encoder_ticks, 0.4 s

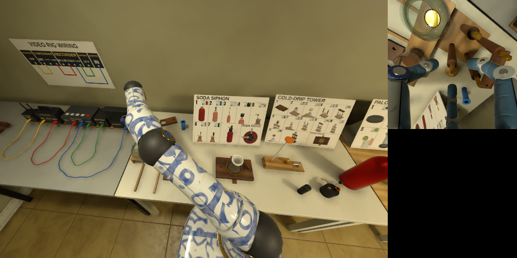R joints -66 62 -49 53 43 79 26, 485 446 998, 0 1 -100, 100 3 0, 53, tips 0 -34 146, 30 18 146, -31 17 147. Torso joints 582. Base. Camera 16 159 1601, 63 6 -77, 10 -100 0
1296,2752,1487,2651,2537,2952,2349,53,0,-34,146,30,18,146,-31,17,147,582,0,0,2048

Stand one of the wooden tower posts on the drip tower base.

1293,2775,1504,2680,2543,2903,2340,45,0,-29,146,26,15,146,-25,14,146,582,0,0,2048
